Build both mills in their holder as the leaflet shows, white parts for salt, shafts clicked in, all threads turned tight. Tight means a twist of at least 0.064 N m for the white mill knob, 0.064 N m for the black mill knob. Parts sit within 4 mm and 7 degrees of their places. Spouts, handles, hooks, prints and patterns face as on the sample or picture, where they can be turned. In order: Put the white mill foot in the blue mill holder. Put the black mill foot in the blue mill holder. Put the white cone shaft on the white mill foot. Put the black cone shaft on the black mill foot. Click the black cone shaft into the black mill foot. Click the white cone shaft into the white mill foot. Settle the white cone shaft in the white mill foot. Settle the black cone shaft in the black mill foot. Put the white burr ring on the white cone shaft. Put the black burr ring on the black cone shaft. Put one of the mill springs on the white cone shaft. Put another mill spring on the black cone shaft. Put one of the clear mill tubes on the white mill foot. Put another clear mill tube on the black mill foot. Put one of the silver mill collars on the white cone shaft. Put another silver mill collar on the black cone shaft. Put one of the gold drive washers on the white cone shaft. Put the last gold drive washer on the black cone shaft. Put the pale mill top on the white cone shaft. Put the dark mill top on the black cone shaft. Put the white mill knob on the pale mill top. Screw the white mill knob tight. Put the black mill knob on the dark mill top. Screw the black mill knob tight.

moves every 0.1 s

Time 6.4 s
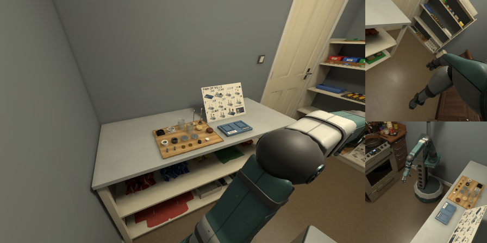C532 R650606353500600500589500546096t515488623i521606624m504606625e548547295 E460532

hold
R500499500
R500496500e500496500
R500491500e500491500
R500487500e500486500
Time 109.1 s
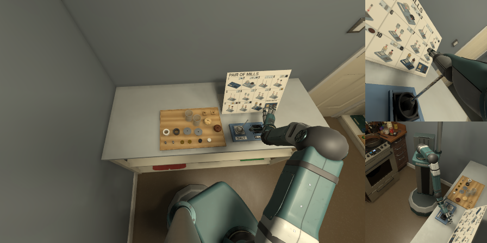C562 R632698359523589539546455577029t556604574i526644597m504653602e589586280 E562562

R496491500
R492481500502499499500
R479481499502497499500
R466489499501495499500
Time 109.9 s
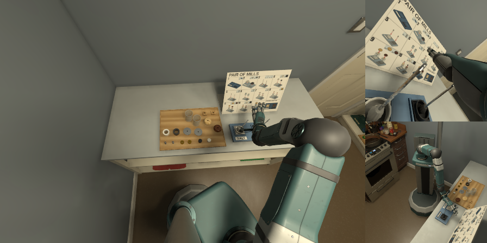C562 R610690358519588543536453581029t556604574i526644597m504653602e579576280 E562562

R465499500500494500500
R473499500500496500500
R483499501500497501500
R490500500
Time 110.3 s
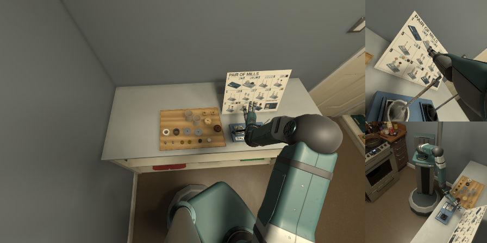C562 R598690358516588544531453583029t556604574i526644597m504653602e574574281 E562562

hold
hold
hold
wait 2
R500506500
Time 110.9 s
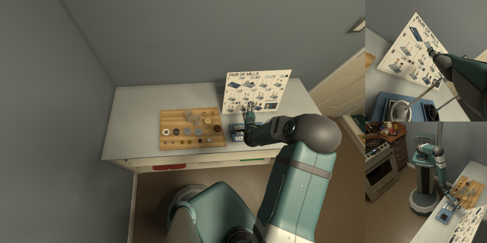C562 R597690358516588544531453583029t556604574i526644597m504653602e574574281 E562562

R500512500
R501515500
R501515499
R501512499
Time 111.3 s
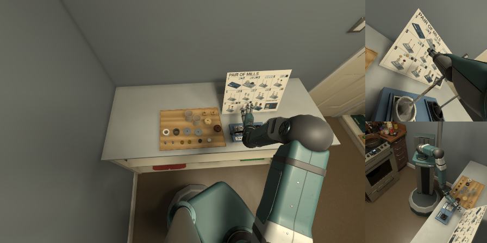C562 R597695358516588544531453583029t556604574i526644597m504653602e574578283 E562562

R501510498
R501509498
R500512497500500500500
R500514498
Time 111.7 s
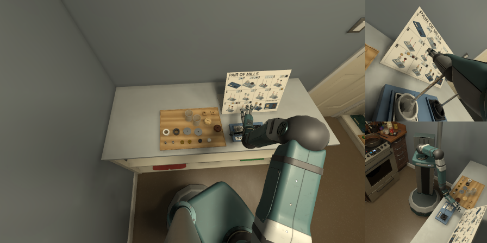C562 R598697358516588544531453583029t556604574i526644597m504653602e575580285 E562562

R501516498
hold
hold
hold
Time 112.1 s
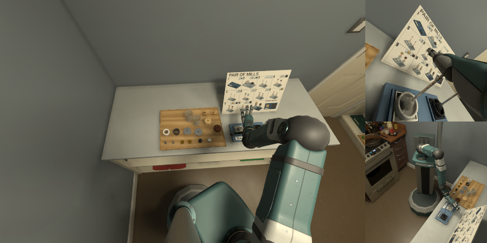C562 R598698358516589542531455584029t556604574i526644597m504653602e576580285 E562562

R499515499
hold
hold
R499509500
R498502500
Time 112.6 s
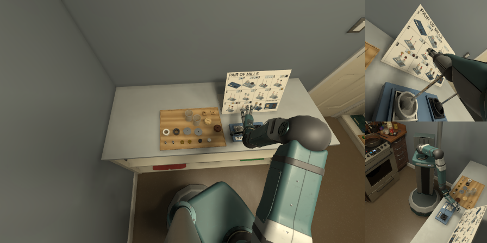C562 R598697357516590542531456584029t556604574i526644597m504653602e575580284 E562562

R498493502
R498482502502500500500
R498473498497500501500
R498468495492500503500
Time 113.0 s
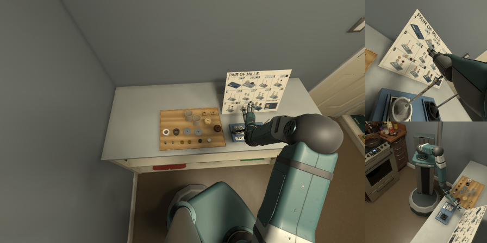C562 R597690356514591539531459585029t556604574i526644597m504653602e574573281 E562562

R498468492488500505500
R498469491485500506500
R497469490483500506500
R498469490483500507500
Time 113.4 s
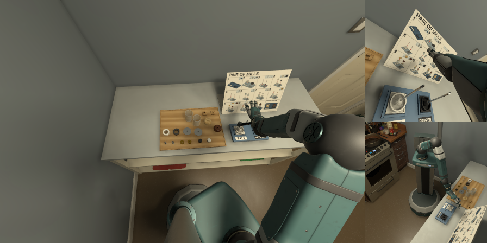C562 R596677352507598518534481592029t556604574i526644597m504653602e570558272 E562562

R498471491485501506500
R499475492487500505500
R499483494490500504500
R499490496494500502500
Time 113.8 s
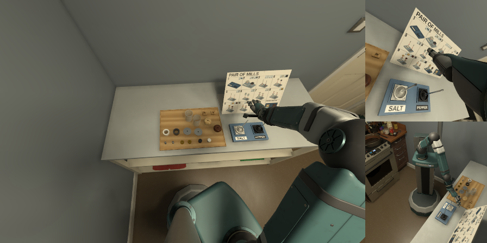C562 R595668348500600501535498594029t556604574i526644597m504653602e568550265 E562562

R500496498497500501500
hold
R500500500
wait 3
Rt503498501i500498502m500499501
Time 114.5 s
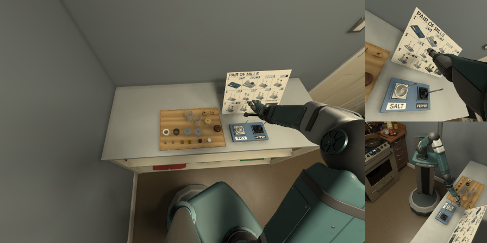C562 R595667348500600500535500594029t556604574i526644597m504653602e568549264 E562562

Rt518481512i496490510m499477517
Rt521452531i492477520m499430522
Rt500423545i490468523m501399491
Rt458408541i493471517m502417460
